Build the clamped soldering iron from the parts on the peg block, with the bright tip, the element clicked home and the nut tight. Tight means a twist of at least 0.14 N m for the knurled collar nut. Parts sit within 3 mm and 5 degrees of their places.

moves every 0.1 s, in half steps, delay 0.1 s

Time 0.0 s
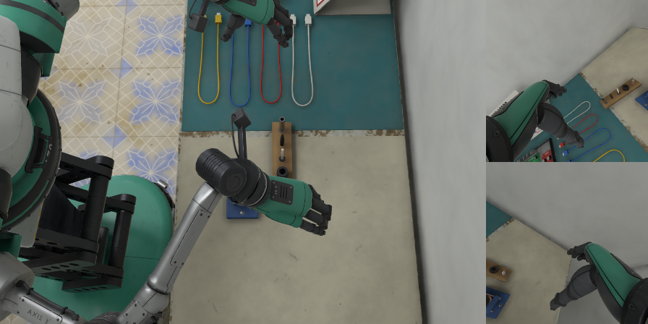C568 R511769335500600500600500491096t515488623i521606624m504606625r487607622l472604602e438755274 L497770420500600500401500510096t515512623i521394624m504394625r487393622l472396602e428767480

hold
Lm500502500
Li498500500m500519499r500511501l500502501
Li496500500m500544485r500542494l502524507
Li495500500m501554462r502563467l506554496
Lm502540457r503549448l507560468
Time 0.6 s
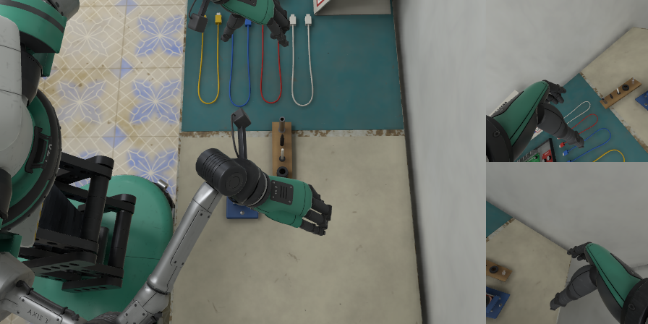C568 R511769335500600500600500491096t515488623i521606624m504606625r487607622l472604602e438755274 L497770420500600500401500510085t515512623i518395624m504429617r487424619l473412608e428767480

Li498500500m502516470r502522458l505537455
Lm501504488r501503481l501510466
Lm500501494l500500486
Li500501500m500500496r500499495l500499494
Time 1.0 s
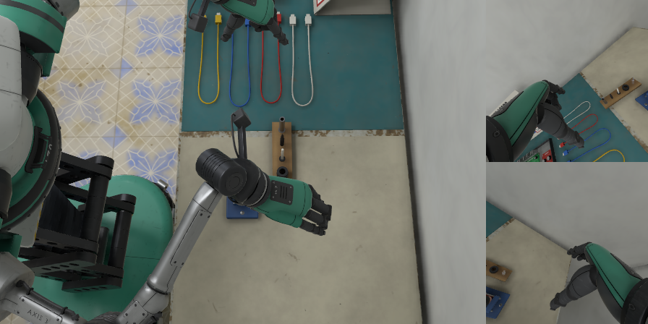C568 R511769335500600500600500491096t515488623i521606624m504606625r487607622l472604602e438755274 L497770420500600500401500510072t515512623i515395624m506456578r490461571l478462564e428767480

R493500489 L503510492500504500500t500494502i500506502m500500497
R485500474 L507524481500510500500t500489501i500511501
R474498450 L513546465500520500500t500489501i500515498
R463498430 L519564452500526500500t500490499i500511495
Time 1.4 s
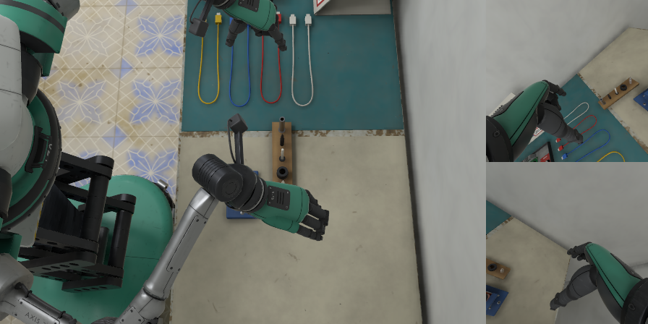C568 R509769331500600500600500491096t515488623i521606624m504606625r487607622l472604602e437755272 L498774418500600500401500515058t515504625i515405626m506456575r490460566l479461560e428768479

R457498417 L522578442500532500500t500491495i500510488
R455500415 L522580440500534500500t500489489i501511485
R463500428 L522582440500534500500t501488484i501511488
R473498448 L522582440498534498500t501490487i501510494
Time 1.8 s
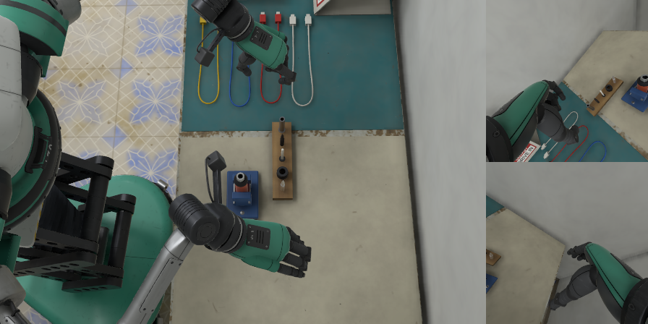C568 R501769315501600501600499490096t515488623i521606624m504606625r487607622l472604602e426757259 L503789406499600501407499537036t516490617i516422611m506456575r490460566l479461560e430774476

R484498472 L524582441498534498500t501489493i501509499
L524580441498534498500t500490497i500505500
R498500498 L524572441498526500500t501490499i501505500
R500500500 L524566445498514500500t499501499i500502499m500500499
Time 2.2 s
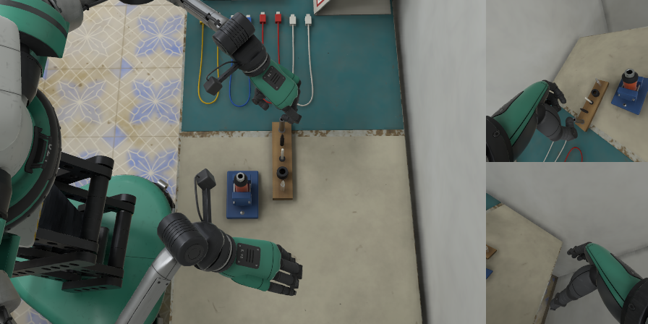C568 R498769310500600501600500491096t515488623i521606624m504606625r487607622l472604602e421757254 L507806394500600500419499558018t517476607i517431608m506457575r490460566l479461560e433782469

L519554450t500496498i501508497m500500497r500500497l500500498
L514540459t500502500i500502500m500500499r500500499l501500500
L509522475500500498500t501498500i500500501m500500501r500500501
L503510490t500499500i500501500r500500501l500500501
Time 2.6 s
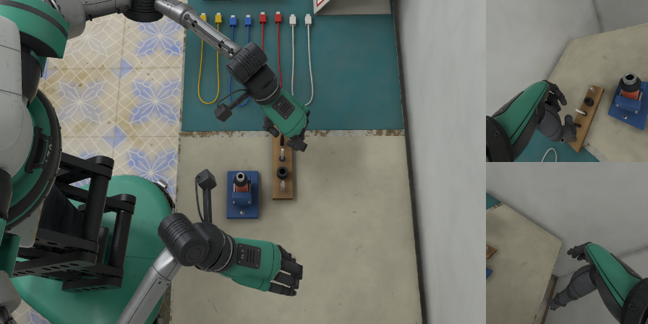C568 R498769309500600500600500491096t515488623i521606624m504606625r487607622l472604602e421757254 L511815385499600500421500561012t517473605i518437606m506457572r490460565l479461559e437787462

Lt501492498i502508497m500500498r500500498l500500498
Lt500499500i500501500m500500501r500501500l500499500
Lt500500501i499496502m500500501r500500501l500500501
Ll500500501
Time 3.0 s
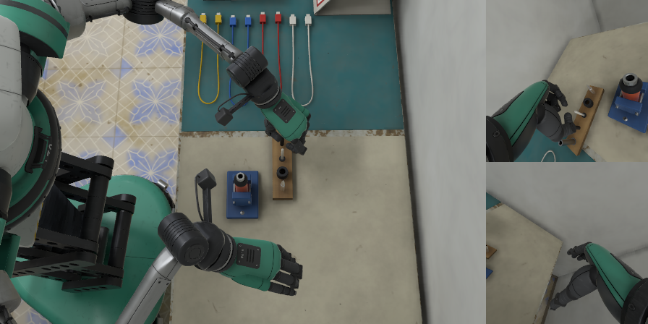C568 R498769310500600500600500491096t515488623i521606624m504606625r487607622l472604602e421757254 L511817384500600500421500561008t517470605i518439606m506457573r490460565l479461559e437788461

L500502500t500501501
L498516498
L497530496
L497540496
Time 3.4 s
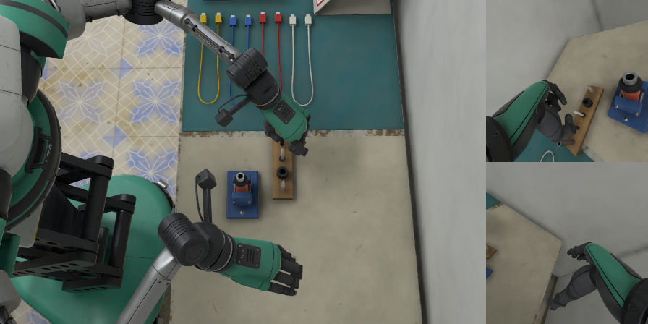C568 R498769310500600500600500491096t515488623i521606624m504606625r487607622l472604602e421757254 L511819384500600500421500561011t517472606i517434608m506457574r490460566l479461560e437788461

L498542498e494508503
L498544500
L500542502
L500540500
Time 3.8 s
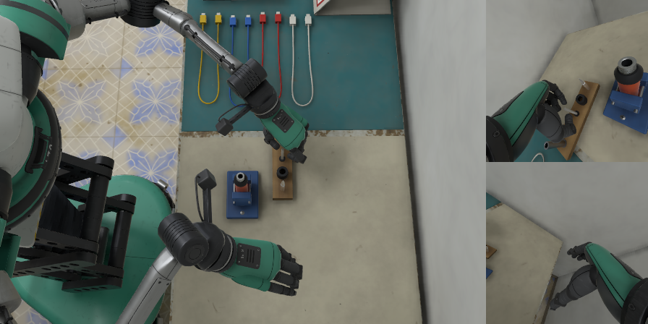C568 R498769310500600500600500491096t515488623i521606624m504606625r487607622l472604602e421758254 L511828383500600500421500561011t517472606i517434608m506457574r490460566l479461560e436790461

L500532500
L500518500
L500506500
hold
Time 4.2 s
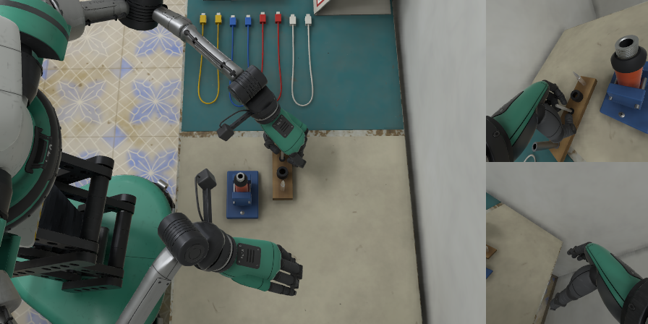C568 R498769310500600500600500491096t515488623i521606624m504606625r487607622l472604602e421758254 L511833383500600500421500561011t517472606i517434608m506457574r490460566l479461560e434792460

hold
Lt500497500i500504500
Lt500495500i500505500
Li501505500
Li501506500
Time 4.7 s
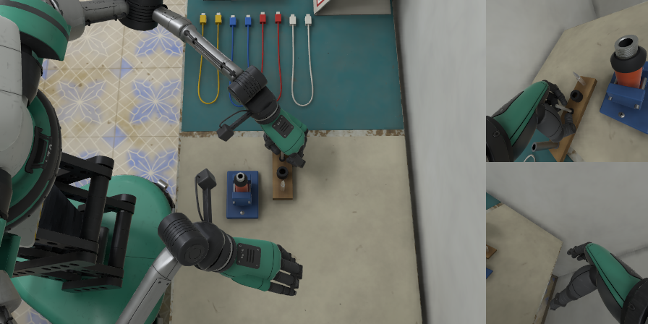C568 R498769310500600500600500491096t515488623i521606624m504606625r487607622l472604602e421758254 L511833383500600500421500561007t517469606i518437608m506457574r490460566l479461560e434792460

Li501505500
Lt500499500i500506500
Lt500498500i500506500
Lt500497500i500506499
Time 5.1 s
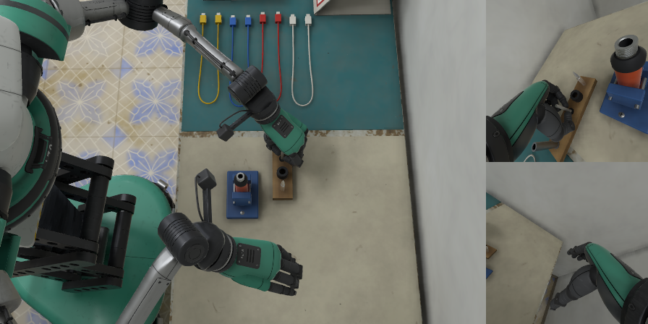C568 R498769310500600500600500491096t515488623i521606624m504606625r487607622l472604602e421758254 L511833383500600500421500561001t517466607i519443608m506457574r490460566l479461560e434792460

Lt500496500
Lt500500499i500502499
Lt501498498i501503498m500500498r500500498l500500498
Lt501497497i501504497m500500497r500500497l501500497
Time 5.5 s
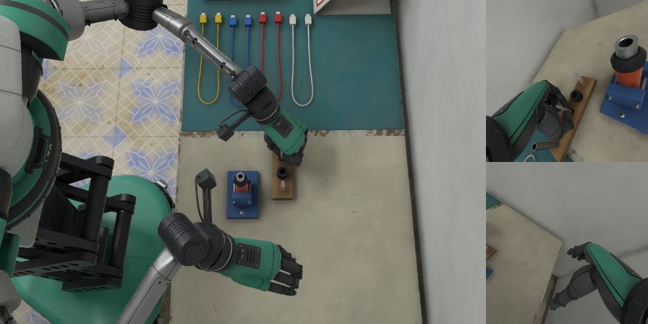C568 R498769310500600500600500491096t515488623i521606624m504606625r487607622l472604602e421758254 L511833383500600500421500561000t517464607i519447609m506457574r490460566l479461560e434792460

L500496500t501496498i501505498m500500497r500500497
L498486500m500500497r500500497l501499497
L498474500m500500497r500500497
L500466500m500500497r500500497l500500498
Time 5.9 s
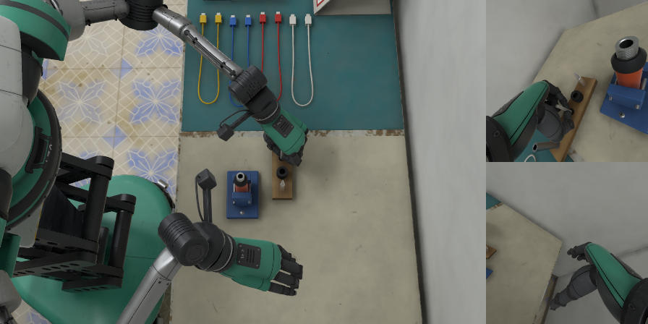C568 R498769310500600500600500491096t515488623i521606624m504606625r487607622l472604602e421758254 L511832383500600500421500561000t518464606i519448608m506457571r490460563l479461556e435792460

L500458500t500497499i500503498m500500497r500500497l500500498
L498438500t500498499i500502498m500499498r500499498l500499498
L496418497l500499500
L491410493500506500500r500499501l500500501
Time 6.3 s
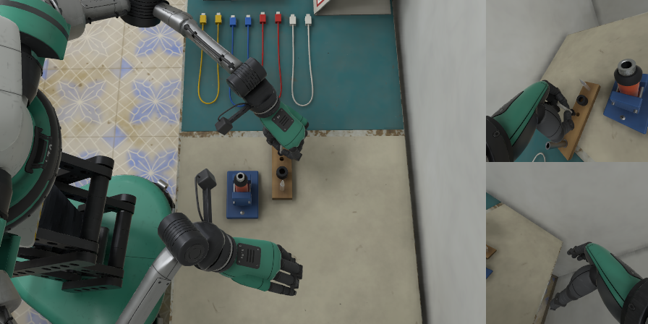C568 R498769310500600500600500491096t515488623i521606624m504606625r487607622l472604602e421758254 L511824383500600500421500561000t517464606i519448608m506456567r490460559l479460553e436790461

L482420483498514500500m500500501
L477438479498524500500
L473452476498532498500
L469460474496536497500
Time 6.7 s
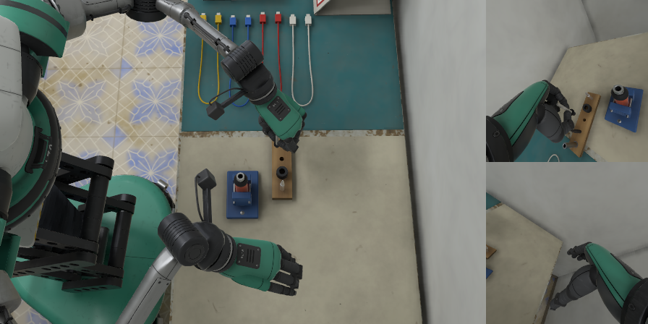C568 R498769310500600500600500491096t515488623i521606624m504606625r487607622l472604602e421758254 L508809381501600499425501566000t517465606i519448608m506456567r490459560l478460554e439785460

L465466473496538497500
L464472471496538497500
L462476467496534499500
L455482460498526500500e507494491
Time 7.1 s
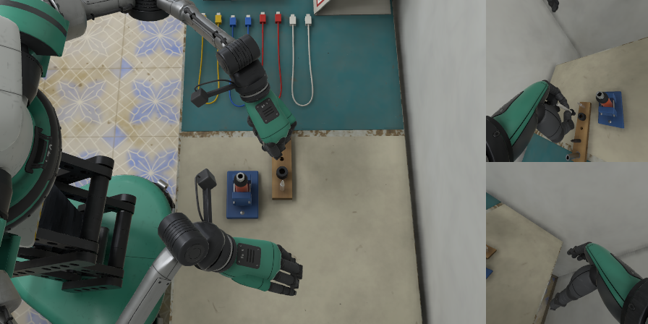C568 R498769310500600500600500491096t515488623i521606624m504606625r487607622l472604602e421758254 L501800375502600497447504585000t517465606i519448608m507456567r490459560l478460554e441784459

L451488457500516500500
L453498459500508500500
L462504467
L480504481
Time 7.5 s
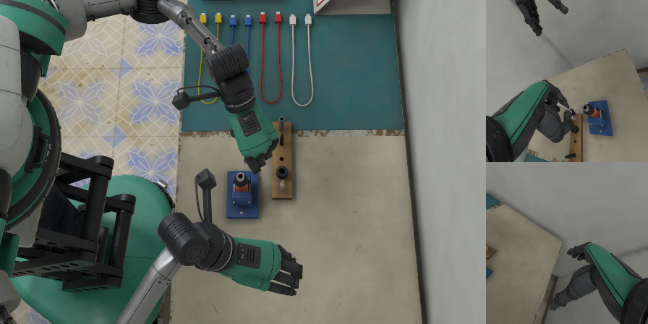C568 R498769310500600501600500491096t515488623i521606624m504606625r487607622l472604602e421757254 L493798367502600496459505591000t517465606i519448608m507456567r490459560l478460554e442783457

L493500495
hold
hold
L501510496497500504500
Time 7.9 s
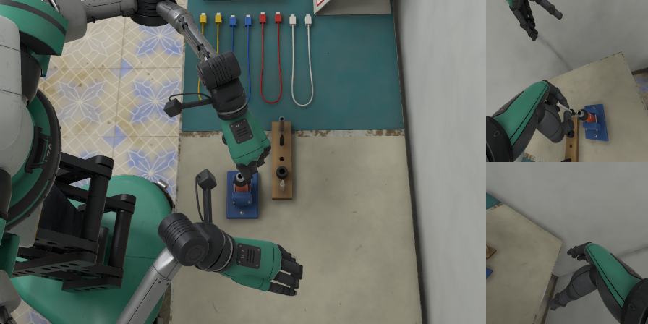C568 R498769310500600500600500491096t515488623i521606624m504606625r487607622l472604602e421757254 L489798364502600496459505591000t517465606i519448608m507456567r490459560l478460554e442784457

L499520494495500507500
L499524494495500509500
L499518496
L501516496
